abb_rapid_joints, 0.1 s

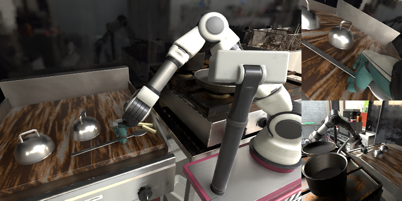R joints -36 44 44 108 -92 52 128, 577 462 -2, -2 13 -99, 98 19 0, 16, tips 18 25 107, 17 69 108, 7 44 68, -10 41 60. Camera -6 533 497, 83 -32 -46, -36 -93 -1
MoveAbsJ [-35.9,43.7,43.8,107.5,-92.1,51.9,128.2], vmax, fine, tool0;
g_MoveTo 15.8;
Set_thumb [17.8,25.4,106.6];
Set_index [16.9,68.7,108.3];
Set_middle [6.8,43.9,67.8];
Set_ring [-10.2,41.0,60.3];

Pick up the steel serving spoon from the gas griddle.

MoveAbsJ [-36.1,43.9,43.8,107.1,-91.5,52.4,127.7], vmax, fine, tool0;
g_MoveTo 15.7;
Set_thumb [17.6,25.6,106.3];
Set_index [17.3,67.9,107.4];
Set_middle [5.8,44.0,73.1];
Set_ring [-10.2,40.3,64.3];
